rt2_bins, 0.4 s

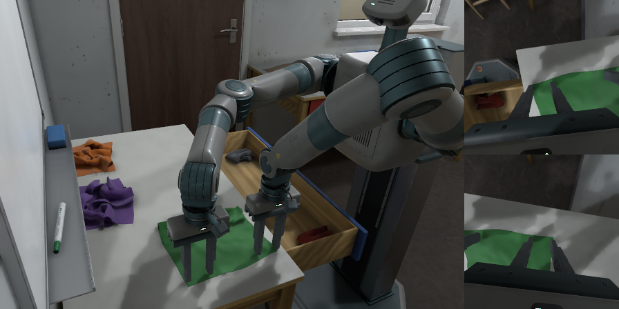R 689 152 805, 0 0 -100, 100 0 0, 44. L 494 142 804, 0 0 -100, 100 0 0, 44. Base. Camera 911 714 1469, -40 -77 -49, -90 44 5

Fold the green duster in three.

0 128 128 128 128 128 128 167 128 128 128 128 128 128 167 128 128 128
